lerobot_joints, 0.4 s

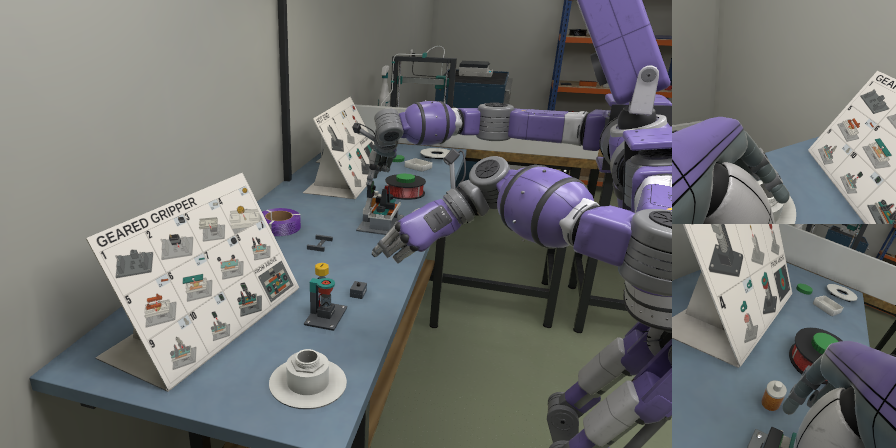R joints 108 20 -88 50 -132 97 -57, 681 -252 142, 26 0 -97, 0 -100 0, 38, tips 15 10 124, 15 83 126, 6 45 69, -10 40 62. L joints 102 87 -78 131 38 -75 135, 499 372 226, 66 -24 -71, -35 -94 0, 16, tips 14 -25 124, 15 -69 125, 6 -44 74, -10 -40 66. Torso joints 473. Base. Camera 303 1261 657, 28 -88 -39, -95 -31 0
{"right_j1.pos": 108.3, "right_j2.pos": 19.5, "right_j3.pos": -87.8, "right_j4.pos": 50.2, "right_j5.pos": -131.5, "right_j6.pos": 97.2, "right_j7.pos": -56.5, "right_grip.pos": 40, "right_thumb_x.pos": 15.0, "right_thumb_y.pos": 10.4, "right_thumb_z.pos": 124.3, "right_index_x.pos": 15.1, "right_index_y.pos": 83.2, "right_index_z.pos": 125.5, "right_middle_x.pos": 6.5, "right_middle_y.pos": 44.6, "right_middle_z.pos": 68.6, "right_ring_x.pos": -9.7, "right_ring_y.pos": 40.3, "right_ring_z.pos": 61.9, "left_j1.pos": 101.6, "left_j2.pos": 87.0, "left_j3.pos": -78.1, "left_j4.pos": 130.8, "left_j5.pos": 37.8, "left_j6.pos": -75.3, "left_j7.pos": 135.4, "left_grip.pos": 17, "left_thumb_x.pos": 14.5, "left_thumb_y.pos": -25.0, "left_thumb_z.pos": 124.4, "left_index_x.pos": 14.8, "left_index_y.pos": -69.0, "left_index_z.pos": 125.1, "left_middle_x.pos": 6.5, "left_middle_y.pos": -43.5, "left_middle_z.pos": 74.1, "left_ring_x.pos": -10.0, "left_ring_y.pos": -39.9, "left_ring_z.pos": 65.9, "t1.pos": 473.1, "forward.pos": 0.0, "left.pos": 0.0, "turn_left.pos": 0.0}

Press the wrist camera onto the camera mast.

{"right_j1.pos": 114.6, "right_j2.pos": 25.6, "right_j3.pos": -85.9, "right_j4.pos": 63.6, "right_j5.pos": -128.3, "right_j6.pos": 107.4, "right_j7.pos": -55.1, "right_grip.pos": 57, "right_thumb_x.pos": 15.1, "right_thumb_y.pos": -1.0, "right_thumb_z.pos": 124.2, "right_index_x.pos": 15.1, "right_index_y.pos": 94.5, "right_index_z.pos": 125.5, "right_middle_x.pos": 6.5, "right_middle_y.pos": 43.6, "right_middle_z.pos": 73.6, "right_ring_x.pos": -9.7, "right_ring_y.pos": 40.3, "right_ring_z.pos": 65.9, "left_j1.pos": 101.6, "left_j2.pos": 87.1, "left_j3.pos": -78.1, "left_j4.pos": 130.8, "left_j5.pos": 37.8, "left_j6.pos": -75.3, "left_j7.pos": 135.4, "left_grip.pos": 16, "left_thumb_x.pos": 14.6, "left_thumb_y.pos": -25.0, "left_thumb_z.pos": 124.4, "left_index_x.pos": 14.5, "left_index_y.pos": -67.8, "left_index_z.pos": 125.4, "left_middle_x.pos": 6.4, "left_middle_y.pos": -43.7, "left_middle_z.pos": 74.3, "left_ring_x.pos": -10.2, "left_ring_y.pos": -40.0, "left_ring_z.pos": 65.7, "t1.pos": 473.1, "forward.pos": 0.0, "left.pos": 0.0, "turn_left.pos": 0.0}
